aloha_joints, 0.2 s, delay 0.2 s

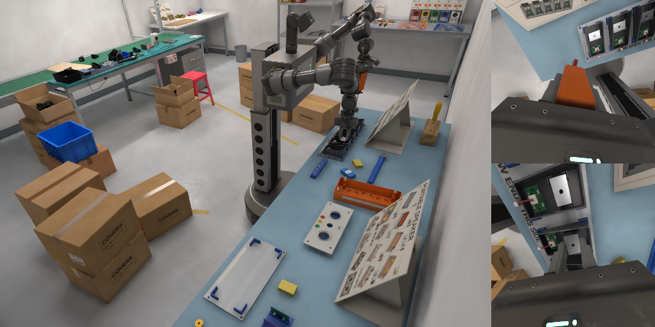R joints 112 12 -124 121 -54 4 -74, 424 -119 66, 0 0 -100, 100 -3 0, 25. L joints 133 37 -110 134 -71 29 152, 390 236 245, 0 0 -100, -55 -83 0, 42. Torso joints 678. Base. Camera 765 -1593 931, -46 68 -57, 85 52 -6
[2.313, 0.648, -1.920, 2.340, -1.243, 0.498, 2.660, 0.38, 1.946, 0.205, -2.173, 2.116, -0.948, 0.061, -1.296, 0.23, 0.678, 0.000, 0.000, 0.000]

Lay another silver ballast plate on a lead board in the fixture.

[2.315, 0.648, -1.919, 2.340, -1.243, 0.501, 2.661, 0.29, 1.894, 0.195, -2.194, 2.093, -0.940, 0.015, -1.322, 0.13, 0.678, 0.000, 0.000, 0.000]
